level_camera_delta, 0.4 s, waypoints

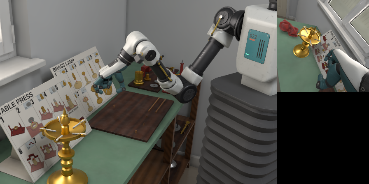R -81 542 1157, 0 100 0, -97 0 -24, 32, tips 16 14 109, 16 79 109, 6 44 74, -10 40 66, -22 39 60. Base. Camera 834, 2 41 91, 100 -5 0

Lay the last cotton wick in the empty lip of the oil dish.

done
